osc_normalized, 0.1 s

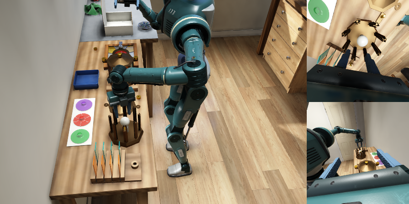R 347 -159 388, 3 100 -7, 100 -3 8, 110. L 370 456 170, 0 5 -100, -95 -32 -2, 46. Base. Camera 286 1304 1033, -4 -73 -69, -100 6 0

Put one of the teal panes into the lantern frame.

[0.000, 0.000, 0.000, 0.000, 0.000, 0.000, -1.00, 0.006, 0.057, -0.001, 0.029, -0.032, 0.300, 0.23, 0.000, 0.000, 0.000]
